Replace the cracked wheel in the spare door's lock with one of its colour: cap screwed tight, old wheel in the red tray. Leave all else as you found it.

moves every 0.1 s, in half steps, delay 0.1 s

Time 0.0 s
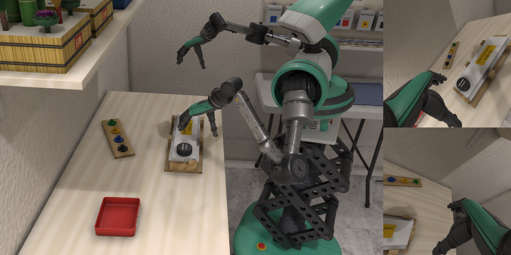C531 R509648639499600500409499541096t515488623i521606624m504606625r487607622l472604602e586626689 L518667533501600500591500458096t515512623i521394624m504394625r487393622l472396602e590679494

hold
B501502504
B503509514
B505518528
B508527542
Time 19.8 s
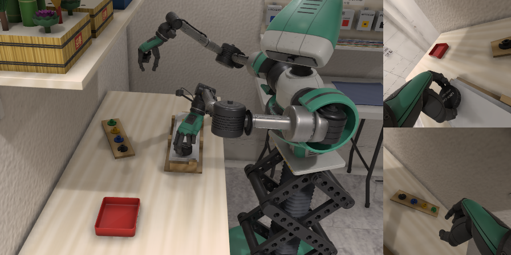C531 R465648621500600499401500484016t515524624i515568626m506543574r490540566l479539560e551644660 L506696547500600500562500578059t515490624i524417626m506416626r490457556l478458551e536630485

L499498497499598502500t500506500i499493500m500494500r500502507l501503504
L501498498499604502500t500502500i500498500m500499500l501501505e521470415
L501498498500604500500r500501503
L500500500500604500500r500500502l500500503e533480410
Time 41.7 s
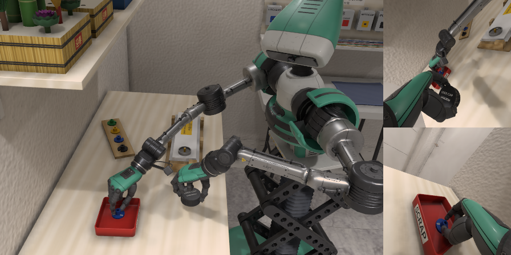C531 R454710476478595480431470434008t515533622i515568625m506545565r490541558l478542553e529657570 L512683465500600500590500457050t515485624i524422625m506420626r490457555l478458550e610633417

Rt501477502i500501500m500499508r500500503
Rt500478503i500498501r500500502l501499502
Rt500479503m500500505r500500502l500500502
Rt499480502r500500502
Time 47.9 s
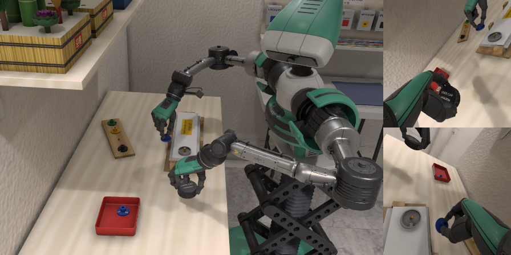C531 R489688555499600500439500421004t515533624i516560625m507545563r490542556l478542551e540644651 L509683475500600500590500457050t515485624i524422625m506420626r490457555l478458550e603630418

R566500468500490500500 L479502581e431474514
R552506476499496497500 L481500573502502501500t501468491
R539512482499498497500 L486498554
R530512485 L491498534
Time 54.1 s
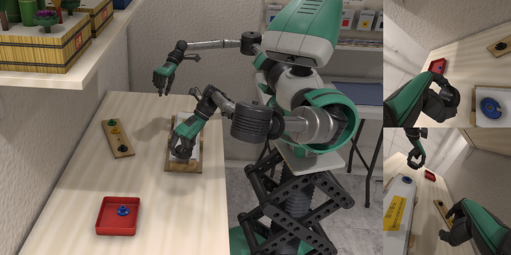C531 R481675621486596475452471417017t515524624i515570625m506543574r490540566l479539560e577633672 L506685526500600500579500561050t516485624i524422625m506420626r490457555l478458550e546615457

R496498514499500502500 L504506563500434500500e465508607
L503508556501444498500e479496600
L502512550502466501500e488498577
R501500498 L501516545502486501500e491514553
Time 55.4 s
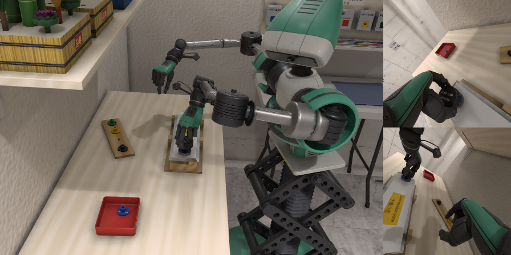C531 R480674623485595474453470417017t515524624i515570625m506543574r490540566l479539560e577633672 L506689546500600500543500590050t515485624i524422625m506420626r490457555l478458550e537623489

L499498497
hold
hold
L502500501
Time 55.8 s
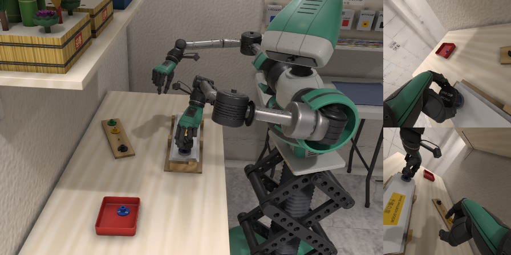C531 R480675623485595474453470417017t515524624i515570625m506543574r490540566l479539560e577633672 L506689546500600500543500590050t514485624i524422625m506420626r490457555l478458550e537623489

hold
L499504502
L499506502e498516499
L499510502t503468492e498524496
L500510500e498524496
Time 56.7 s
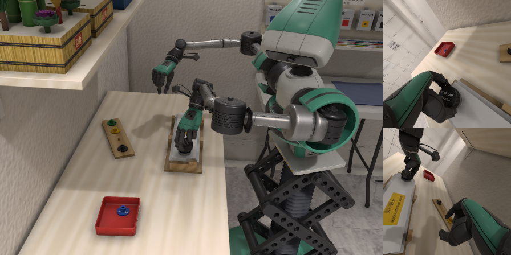C531 R480675623485595474453470417017t515524624i515570625m506543574r490540566l479539560e577632672 L506692547500600500543500590050t515485624i524422625m506420626r490457555l478458550e536629489

L500508500
L500510500e499516502
L500510500e499518502
L500510500
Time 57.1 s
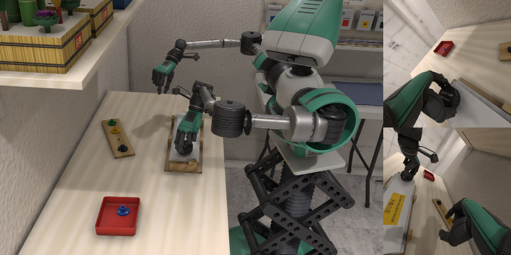C531 R480675623485595474453470417017t515524624i515570625m506543574r490540566l479539560e577632672 L506695547500600500543500590050t515485624i524422625m506420626r490457555l478458550e536632489

L500508500
L501510498
L501508498
L500498500
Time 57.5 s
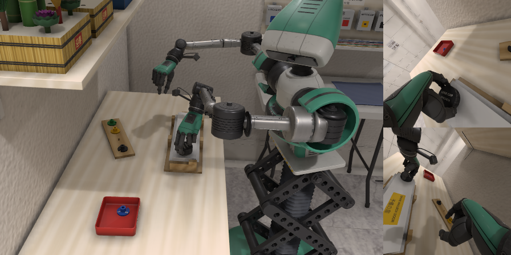C531 R480674623485595474453470417017t515524624i515570625m506543574r490540566l479539560e577632672 L506696547499600500543501590050t515486624i524422625m506420625r490457555l478458550e536633489

hold
hold
hold
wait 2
L500500500503514499500t504467492e501482491
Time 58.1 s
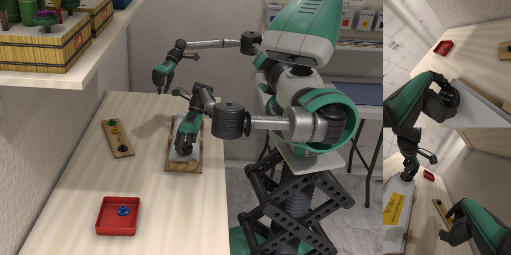C531 R480675623485595474453470417017t515524624i515570625m506543574r490540566l479539560e577632672 L506696547499600500543501590050t515486624i524422625m506420625r490457555l478458550e536633489

L502502501503534499500e502464485
L502502501500556500500
L500502500500574500500
L500502500500592500500
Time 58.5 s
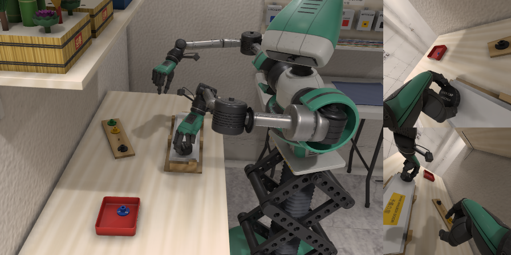C531 R480674623485595474453470417017t515524624i515570625m506543574r490540566l479539560e577632672 L506696547499600500567501574050t517486624i524422625m506421625r490457555l478458550e537626483

L500502500500604500500
L500502500500610500500t501467492
L498502499500610500500e534484406
L499502497500610500500
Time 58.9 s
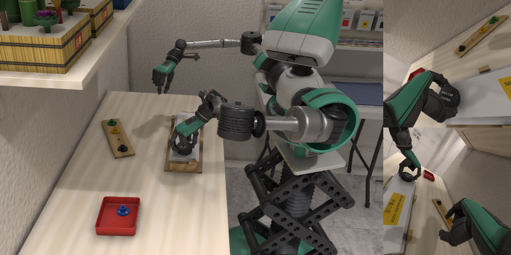C531 R480674623485595474453470417017t515524624i515570625m506543574r490540566l479539560e577632672 L506696547500600500598500519050t517486624i523422625m506421625r490457555l478458550e540624469

L501502498500610500500
L499502497500602500500e534492441
L499502497500592500500
L499502497500582500500
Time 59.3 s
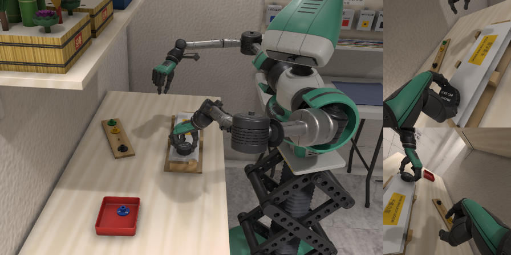C531 R480675623485595474453470417017t515524624i515570625m506543574r490540566l479539560e577632672 L507696547501600500584499445050t517486624i523422625m506421625r490457555l478458550e547621454

L498502496500574500500
L498502496500570500500t500467492
L497502498500572500500e495562492
L498502499501578498500e491600499
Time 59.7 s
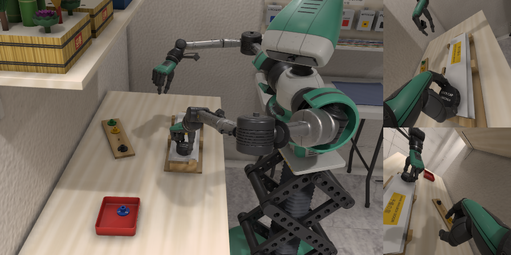C531 R480675623485595474453470417017t515524624i515570625m506543574r490540566l479539560e577632672 L507696547500600500542500409050t517486624i524422625m506421625r490457555l478458550e549622451

L499504497501584498500e485602517
L499504497499594497500
L499504497498604499500
L501504498498610499500t499468492
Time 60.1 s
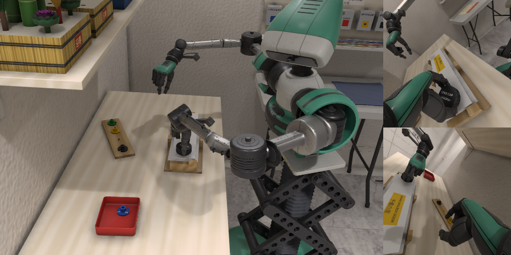C531 R480675623485595474453470417017t515524624i515570625m506543574r490540566l479539560e577633672 L507696546500600500483500401050t516486624i524422625m506421625r490457555l478458550e546639454

L501504498498612499500e462508601
L500504500498612499500e464490609
L502504501498612499500
L502502501497600501500e480486598
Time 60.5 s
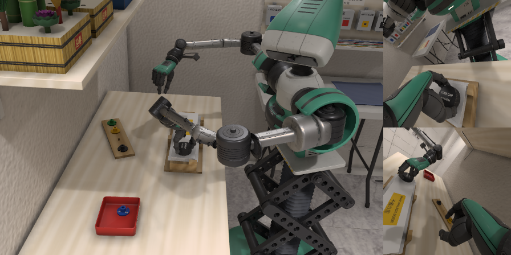C531 R480674623485595474453470417017t515524624i515570625m506543574r490540566l479539560e577632672 L506696546500600501418500443050t516486624i524422625m506421625r490457555l478458550e538641473

L502502504497584501500t500470494i499513498m501515497
L503502502497560501500t499486498i499506499m500507499
L503502502498538499500t499500500i499500500m499500500
L502502501498518499500t500501500i499498500m499499500
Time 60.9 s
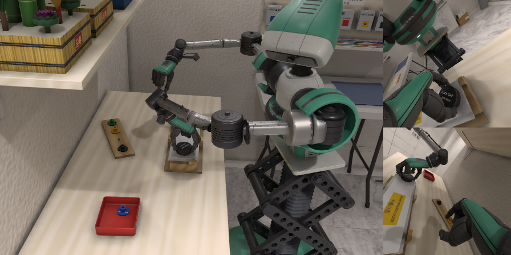C531 R480675623485595474453470417017t515524624i515570625m506543574r490540566l479539560e577632672 L506696546500600501400500500050t516487624i524423625m507421625r490457555l478458550e536639489

L502502501497502501500i500498500m500498500
L502502501497480501500t499501500i500497500m501497500
L502500501500460500500t499503500i500496500m500496500e502500471
L500500500501434498500t499508499i500491500m500491500r500502504l500501503
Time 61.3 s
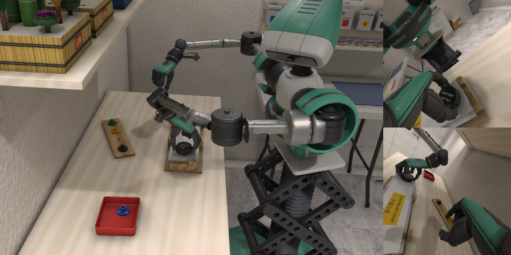C531 R480675623485595474453470417017t515524624i515570625m506543574r490540566l479539560e577632672 L506696546500600499400500502055t516489624i523420625m506419625r490457555l478458550e536640490

L498498499500412500500t499508500r500501503
L499500497502398501500t500504500m500496500r500502507l501502506e516508400
L499498497502394501500r500501503l501501503
L499498497503394499500t500498500r500503504e532494398
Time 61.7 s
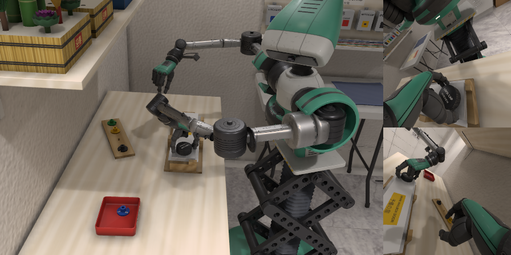C531 R480675623485595474453470417017t515524624i515570625m506543574r490540566l479539560e577632672 L506696546500600499421499439071t515497624i524411625m506411625r490459560l478460555e539641470

L500498500503394499500r500502503l500500502
L500498500503394499500
L500496500502396501500r500500502e537460431
L500496500502404501500l500500502
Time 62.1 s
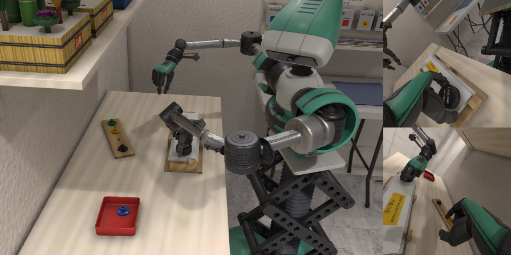C531 R480675623485595474453470417017t515524624i515570625m506543574r490540566l479539560e577632672 L506696546501600499476499403070t515496624i524411625m506411625r490461564l478461557e545639456

L501496503503416502500r500499501
L503500502502424501500r500499501
L502498501503424499500r500499501l501500501
L502498501501422498500
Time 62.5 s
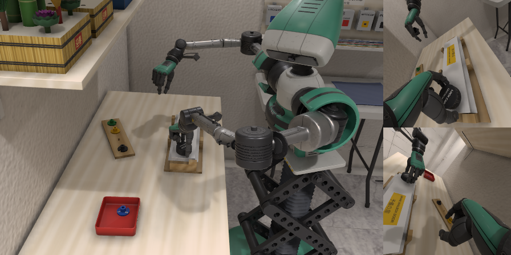C531 R480675623485595474453470417017t515524624i515570625m506543574r490540566l479539560e577632672 L506696546500600500538500408069t515495624i524411625m506411625r490460565l478461559e549628449

L500500500500418500500
L499500502500408500500
L499498502502398501500
L499498502502394501500e463514564
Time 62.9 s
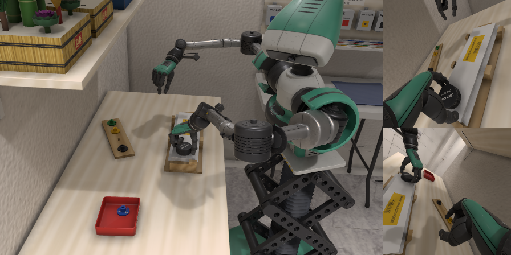C531 R480675623485595474453470417017t515524624i515570625m506543574r490540566l479539560e577632672 L507696546501600500588499453069t515495624i523411625m506411625r490460566l479461560e546627455

L499500502500394500500
L500500500500394500500e462514589
L502500501498394499500
L502500501498394499500e474526589
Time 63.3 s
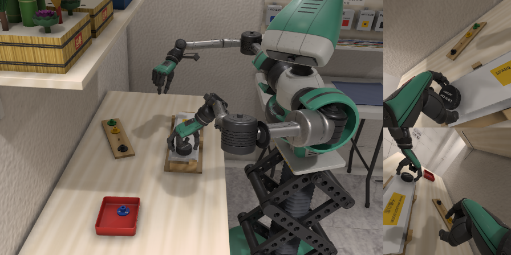C531 R480675623485595474453470417017t515524624i515570625m506543574r490540566l479539560e577632672 L506696546499600501596500526069t515495624i523411625m506411625r490460566l479461560e539630471

L504500500499398497500t500495500i500504500m500504500e481510589
L503500499499410497500t500494500i500505500m500505500e489482575
L502498501499428497500i500505500m500505500e495480562
L503500499498452499500t500495500i500505500m501505500
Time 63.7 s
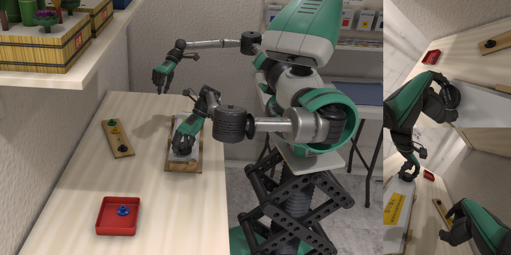C531 R480675623485595474453470417017t515524624i515570625m506543574r490540566l479539560e577632672 L506696546499600501558500581061t515491624i523415625m506415625r490460566l479461560e536629487

L503500499498472499500t500495500i500505500m501505500e499518518
Li500505500m500505500
Lt500496500i500499500m500502500
L500500500500500500500t501493500i500504500m500504499
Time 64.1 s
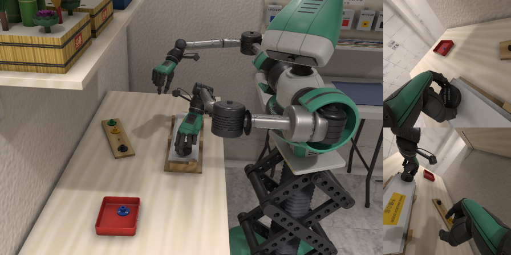C531 R480675623485595474453470417017t515524624i515570625m506543574r490540566l479539560e577632672 L506696546499600500543500590054t515487624i524418625m507419626r490460566l479461560e536632489

Lt502480497i499509499m500509498r500500497l500500498
L500500500500506500500t503470493i499516498m499515496
L500500500500526500500t503469493i498516498m499516496l501500497e502470489
L500498500500552500500t502469492i498518497m500517495r500500497
